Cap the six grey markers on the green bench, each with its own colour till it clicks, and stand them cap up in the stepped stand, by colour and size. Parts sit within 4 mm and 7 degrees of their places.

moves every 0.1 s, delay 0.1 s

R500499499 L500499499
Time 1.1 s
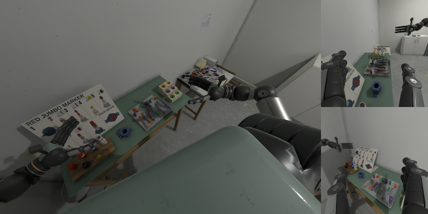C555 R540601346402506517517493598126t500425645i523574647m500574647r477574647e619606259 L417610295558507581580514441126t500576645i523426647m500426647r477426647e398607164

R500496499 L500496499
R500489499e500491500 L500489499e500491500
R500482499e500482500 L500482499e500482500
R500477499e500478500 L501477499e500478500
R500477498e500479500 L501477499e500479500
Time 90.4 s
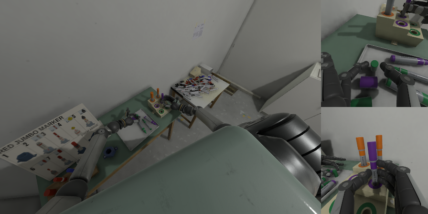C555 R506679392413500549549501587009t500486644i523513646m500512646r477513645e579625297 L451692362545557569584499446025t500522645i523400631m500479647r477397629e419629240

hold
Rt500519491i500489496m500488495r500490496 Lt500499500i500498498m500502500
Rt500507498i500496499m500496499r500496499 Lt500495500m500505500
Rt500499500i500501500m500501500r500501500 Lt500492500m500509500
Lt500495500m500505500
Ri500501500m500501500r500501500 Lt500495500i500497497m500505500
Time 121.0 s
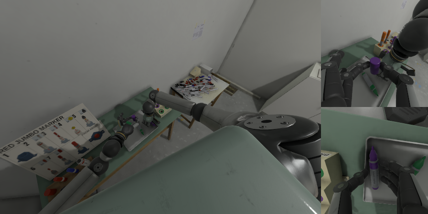C555 R478695350494599508442504419026t500477644i523521647m500521646r477521646e553615321 L456652335521540589598489483018t500519645i523423645m500484646r477423645e395623208

hold
hold
R500507497
Rt500502500i500496499m500497500r500497500
Rt500506500i500494499m500496500r500494500
Rt500509500m500496500r500491500
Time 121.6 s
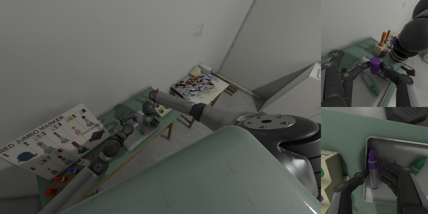C555 R479695350495599509442504419024t500477644i523519647m500519646r477520646e552615321 L456652335521540589598489483018t500519645i523423645m500484646r477423645e395623208

Rt500510500i500496500m500496500r500496500
Rt500504500i500496500m500496500r500495500
Rt500504500m500496500
Ri500501500m500496500
hold
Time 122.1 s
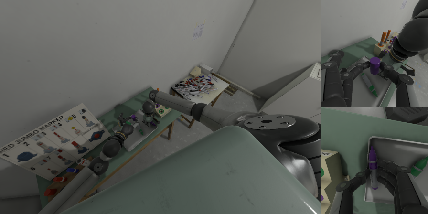C555 R478695350494599509442504419015t500481644i523515647m500514647r477512646e552614321 L456652335521540589598488483018t500519645i523423645m500484646r477423645e396623208

Rt500499500i500499500m500499500
Rt500505499i500496499m500498499r500498499
R501507496
Rt500505499
hold
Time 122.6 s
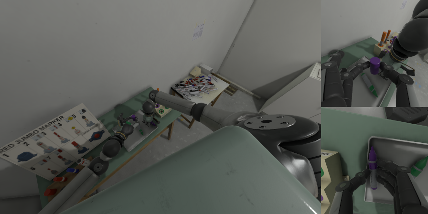C555 R478695350494599509442504419014t500481644i523515646m500513646r477510646e553614321 L456652335521540589598488483018t500519645i523423645m500484646r477423645e396623207

hold
R500499500500500500500
hold
R500500500m500498499
Ri500497499r500499500
R501499499500500500500
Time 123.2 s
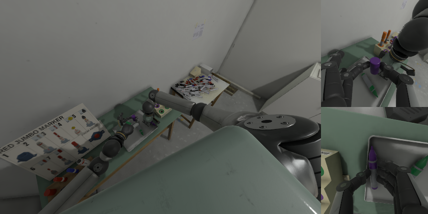C555 R479695350495599509442504419012t500483644i523514646m500512646r477510646e553614321 L456652335521540589598488483018t500519645i523423645m500484646r477423645e396623207

hold
hold
hold
hold
Rt500501500i500498500m500499500
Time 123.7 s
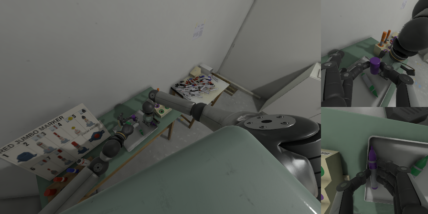C555 R479695350495599509442504419011t500483644i523514646m500512646r477510646e553614321 L456652335521540589598488483018t500519645i523423645m500484646r477423645e396623207

Rt500500499i500501500m500500501r500499500
Rt500499500m500501500r500501500
Ri500501500
Rt500499500i500501500m500502499r500502500
Rt500498500i500502500m500502500r500502500
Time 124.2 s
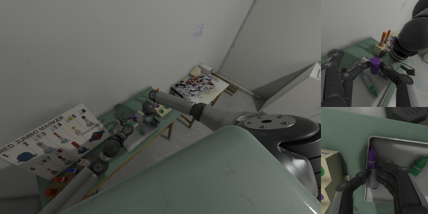C555 R479695350495599509442504419013t500482644i523515646m500513646r477511646e553614321 L456652335521540589598488483018t500519645i523423645m500484646r477423645e396623207

Rt500495500i500504500m500504500r500505500
Ri500504500m500504500r500504500
Ri500504500m500505500r500506500
Rt500499501r500506501
R501500498m500503501
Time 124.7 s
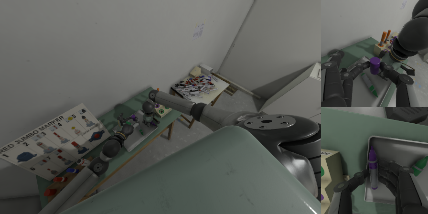C555 R479695350495599509442504419023t500477644i523520647m500518646r477517646e553614321 L456652335521540589598488483018t500519645i523423645m500484646r477423645e396623207

R502502497498500501500
R503500498r500502500
R504494500m500501500
R505488502e502491510
R505483504e503485515
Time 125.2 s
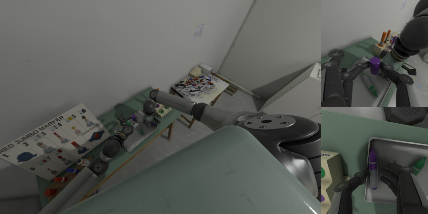C555 R480693350494600507442502419025t500478645i523521647m500521647r477521647e554614321 L456652335521540589598488483018t500519645i523423645m500484646r477423645e396623207

R505484504e503486513
R504487503e502489510
R503492501e500493507
hold
hold
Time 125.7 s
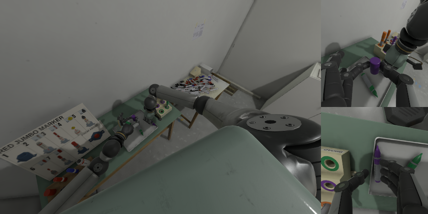C555 R482687351494600507442502419026t500478645i523521647m500521647r477521647e556608327 L456652335521540589598488483018t500519645i523423645m500484646r477423645e396623207

hold
R497503498499501500500
R494507497499502500500e493498501
R495509497500502500500e494497503
R497509498e496498502
R499511498e498500500
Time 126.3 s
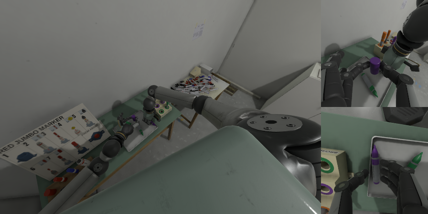C555 R480690351494600507440502420026t500478645i523521647m500521647r477521647e554607327 L456652335521540589598488483018t500519645i523423645m500484646r477423645e396623207

R500510498
R499506497
R498501496
R497499494
R496500493
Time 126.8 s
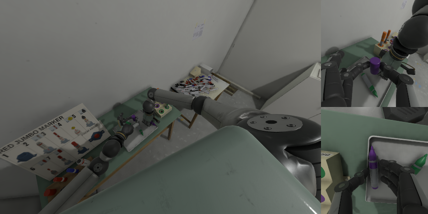C555 R479694350494600507440502420026t500478645i523521647m500521647r477521647e553608327 L456652335521540589598488483018t500519645i523423645m500484646r477423645e396623207

R495501492
R496501492
R498502495
R499502498
R500502499
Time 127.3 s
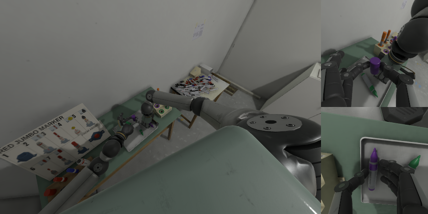C555 R477695347494600507440502420026t500478645i523521647m500521647r477521647e552609326 L456652335521540589598488483018t500519645i523423645m500484646r477423645e396623207

R501502500
R501501500
hold
hold
Rt500502500i500498500m500498500r500498500
Rt500505500i500495500m500495500r500495500
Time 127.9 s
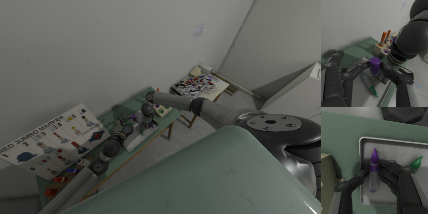C555 R476696347494600507440502420026t500478645i523521647m500521647r477521647e552609326 L456652335521540589598488483018t500519645i523423645m500484646r477423645e396623207

Rm500495500
Rt500505500i500495500m500495500r500495500
Rt500499500i500500499m500495500r500495500
Rt500499500i500501500m500499500r500495500
Rt500507498i500496499m500497499r500498499
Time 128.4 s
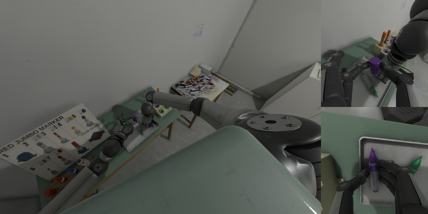C555 R476696347494600507440502420018t500480645i523517647m500516647r477515647e552609326 L456652335521540589598488483018t500519645i523423645m500484646r477423645e396623207

Rt500520492i500490497m500492497r500494497
Rt500529486i500485495m500487494r500489495
Rt500529484i500485494m500485493r500486494
R501497499500501500500t500528485i500484494m500484493
R501488499499502501500r500485494
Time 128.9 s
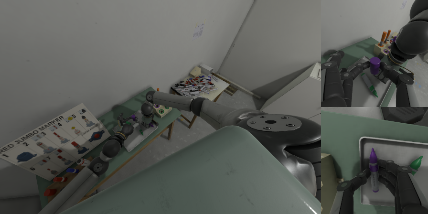C555 R477696347494600507440502420014t500483644i523516646m500516647r477515646e552609326 L456652335521540589598488483018t500519645i523423645m500484646r477423645e396623207

R500479499499506504500t500527486e508492507
R500479497497520512500e527496502
R502485494493534520500e545506490
R503490492489538523500
R503491493488537523500
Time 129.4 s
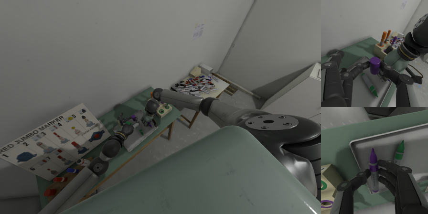C555 R476688345475597504417481448014t500483644i523516646m500516647r477515646e563609325 L456652334521540589598488483018t500519645i523423645m500484646r477423645e396623207

R501492493486535521500
R500493492483533521500
R499494492480532521500
R500495492477531521500
R501495492473530522500
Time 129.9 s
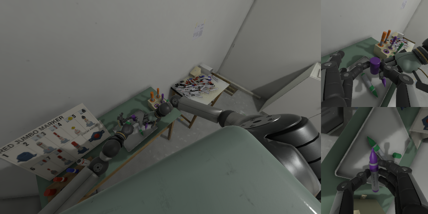C555 R475684342442581502420443518014t500483644i523516646m500516647r477515646e584615310 L456652335521540589598488483018t500519645i523423645m500484646r477423645e396623207

R501495491469530523500
R500496490465529523500
R499497490462527524500 L501499499500501500500
R498498491460523523500 L507502501501505500500
R499500490457520522500 L513505502503510499500
